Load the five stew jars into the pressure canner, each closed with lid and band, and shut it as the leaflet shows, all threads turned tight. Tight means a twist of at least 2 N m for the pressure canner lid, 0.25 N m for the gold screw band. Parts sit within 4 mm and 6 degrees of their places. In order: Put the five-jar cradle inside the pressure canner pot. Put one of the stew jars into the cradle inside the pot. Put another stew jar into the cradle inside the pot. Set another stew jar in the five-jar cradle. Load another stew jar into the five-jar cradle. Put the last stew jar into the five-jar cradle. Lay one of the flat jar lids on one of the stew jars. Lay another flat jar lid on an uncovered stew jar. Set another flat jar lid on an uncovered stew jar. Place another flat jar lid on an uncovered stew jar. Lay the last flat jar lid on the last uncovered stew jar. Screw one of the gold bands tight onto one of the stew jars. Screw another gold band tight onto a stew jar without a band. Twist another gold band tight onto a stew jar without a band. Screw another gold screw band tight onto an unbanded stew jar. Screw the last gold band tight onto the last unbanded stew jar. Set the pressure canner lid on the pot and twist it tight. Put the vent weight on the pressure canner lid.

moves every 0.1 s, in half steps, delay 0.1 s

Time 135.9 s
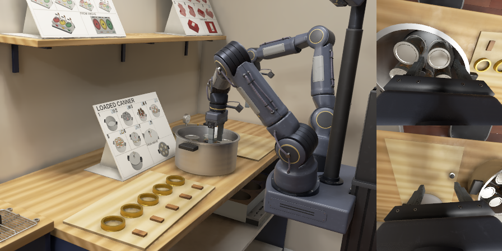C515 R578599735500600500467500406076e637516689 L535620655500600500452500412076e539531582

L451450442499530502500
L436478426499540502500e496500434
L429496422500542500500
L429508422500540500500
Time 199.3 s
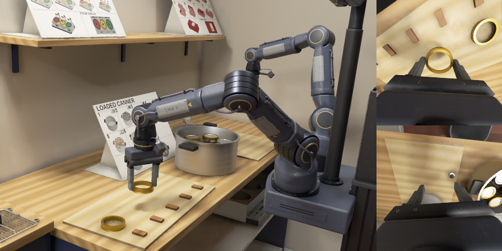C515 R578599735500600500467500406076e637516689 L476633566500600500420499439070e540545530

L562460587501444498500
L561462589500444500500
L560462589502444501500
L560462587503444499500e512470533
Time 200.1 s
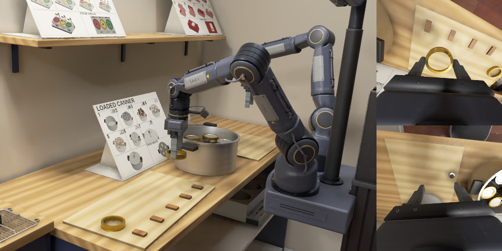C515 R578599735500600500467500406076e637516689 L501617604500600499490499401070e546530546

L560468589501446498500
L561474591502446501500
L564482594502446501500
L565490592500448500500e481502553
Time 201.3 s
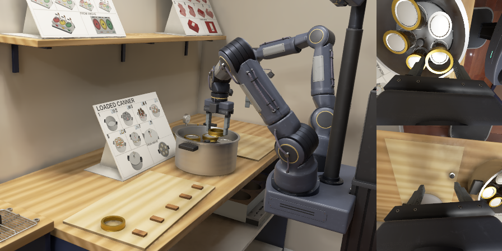C515 R578599735500600500467500406076e637515689 L540614662500600499585499447070e541530588

L543502562502466501500e513510563
L531502546502474501500e510508545
L520502528502484501500
L513500517500490500500
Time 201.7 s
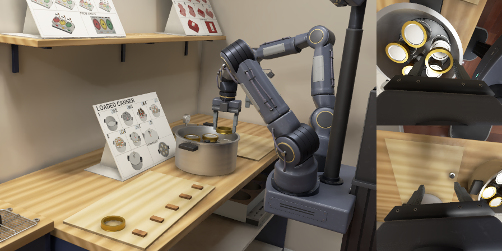C515 R578599735500600500467500406076e637515689 L547614673500600500594500465070e543532598

L508498509500494500500
hold
hold
hold
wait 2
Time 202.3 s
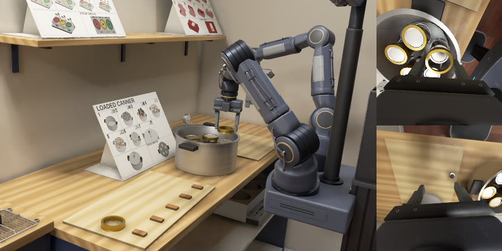C515 R578599735500600500467500406076e637515689 L548614675500600500594500467070e544532600

hold
hold
L501500496
hold
L499498496
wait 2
L501514496
L501530496
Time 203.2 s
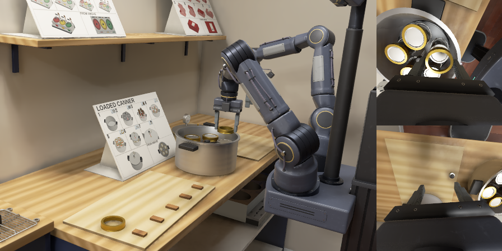C515 R578599735500600500467500406076e637515689 L547614674500600500594500467070e544532600

L499542496
L501542496
L501536496
L501528496
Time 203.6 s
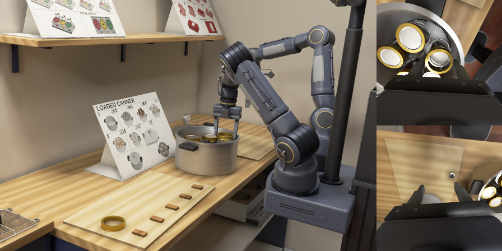C515 R578599735500600500467500406076e637515689 L547624674500600500594500467070e542534602

L501520498
L501514498500504500500
L501508498500530500500e501502504
L501510498500560500500
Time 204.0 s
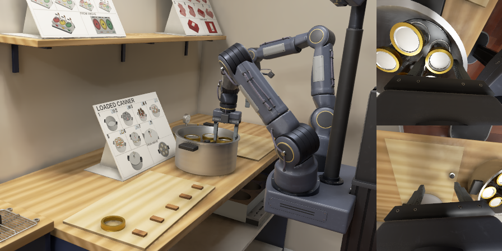C515 R579599735500600500467500406076e637515689 L547626674500600500593500464070e542535603

L501510498500586500500
L501510498500600500500
L501510498500608500500e470528496
L501510498500608500500e467532498
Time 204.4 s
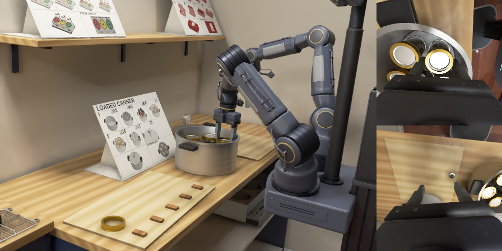C515 R578599735500600500467500406076e637516690 L547626674500600500546500411070e538538602

L501510498500610500500e469532498
L501510498500610500500e473530500
L501510498500608500500e475530500
L501510498500608500500e475530500
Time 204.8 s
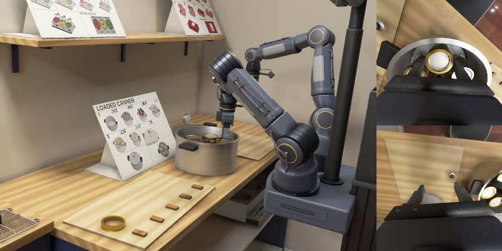C515 R578599735500600500467500406076e637516689 L547627674500600500479500402070e533543601

L503510499500608500500e475532500
L503510499500610500500e477532501
L503510499500610500500e477532501
L503510499500610500500e479532501
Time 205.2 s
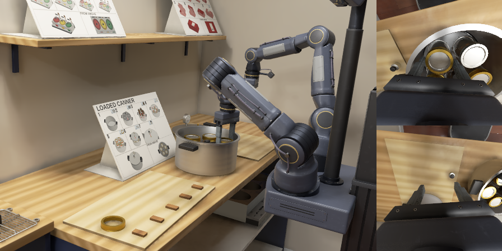C515 R578599735500600500467500406076e637516689 L547627674500600500411500454070e528549601

L503510497500608500500e479532501
L503510497500608500500e480532502
L501510496500610500500e480532502
L503510497500612500500e482534503
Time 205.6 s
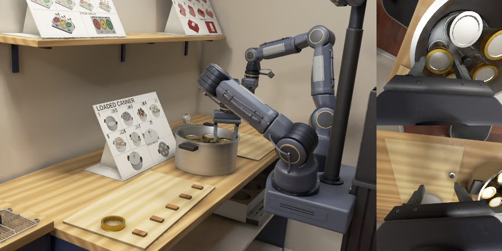C515 R578599735500600500467500406076e637515690 L547627675500600500402500520070e524554601

L501510496500610500500e485532501
L501510496500608500500e485530501
L502510494500610500500e485530501
L502510494500610500500e485532501
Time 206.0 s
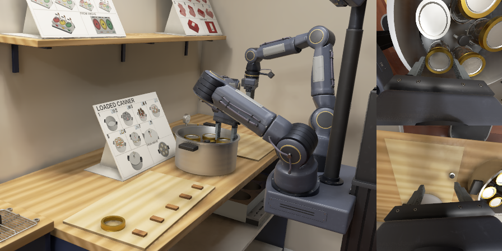C515 R578599735500600500467500406076e637515690 L548627674500600500445500583070e522560601

L502510494500608500500e487532502
L502510494500610500500e487530500
L502510494500610500500e489528501
L500510494500606500500e489530501
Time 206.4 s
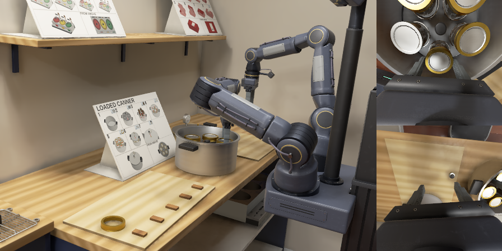C515 R578599735500600500467500406076e637516689 L548627674500600500519500598070e520565601

L500510494500596500500e489528501
L499510496500580500500e492522499
L499510496500548500500
L501510496500518500500
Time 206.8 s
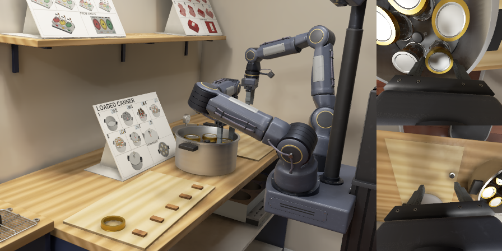C515 R579599735500600500467500406076e637516689 L548627674500600500573500568070e518568601

hold
hold
L499510496500502500510
L499510496500502500505
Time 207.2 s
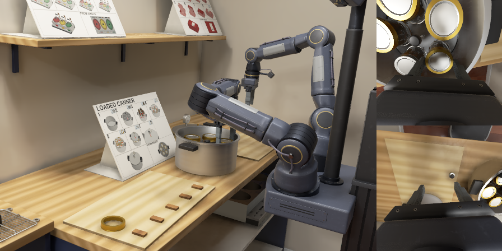C515 R578599735500600500467500406076e637516689 L548627674499600500576500565070e518568601

hold
hold
hold
L503498497500500500500
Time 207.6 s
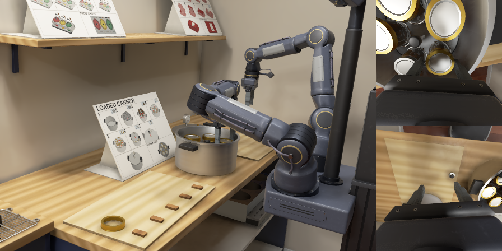C515 R578599735500600500467500406076e637516689 L547629674500600500576500565075e518569601

L503488499500494500500
L501474498500486500500
L500466500500468500500
L501468498500440500500e508476496
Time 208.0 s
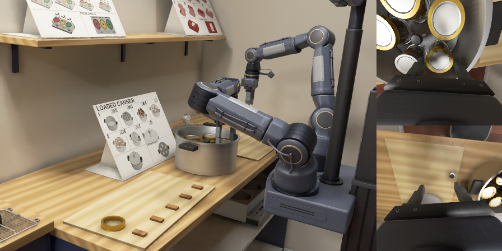C515 R578599735500600500467500406076e637516689 L547625674500600500568500573075e519566601

L501478498500416500500e509476499
L501488498500400500500e509476499
L500496500500418500500e508482501
L501498498500458500500
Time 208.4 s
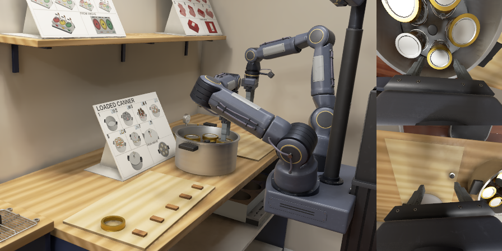C515 R578599735500600500467500406076e637515689 L547622674500600500512500599075e521561600

L501500498500488500500
hold
hold
L501500496500470500478
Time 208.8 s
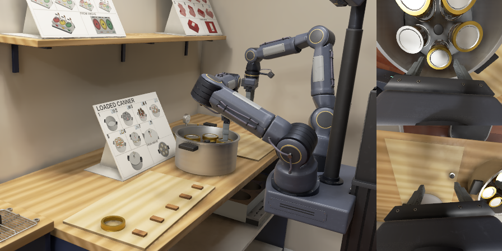C515 R578599735500600500467500406076e637516689 L547622674500600500507500600075e521561600

L501500496500438500500
L503498499500412500500e509482499
L503498499500400500500
L501498498500392500500e511478499
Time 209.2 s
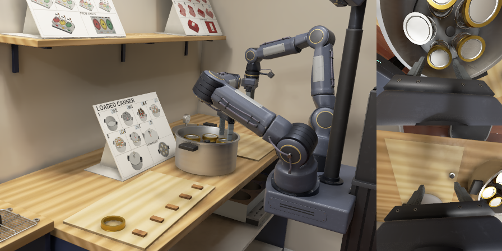C515 R578599735500600500467500406076e637516689 L547622674500600500451500587057e523557600

L501498498500392500500
L501500498500390500500
L501498498500392500500e515474499
L501498498500392500500
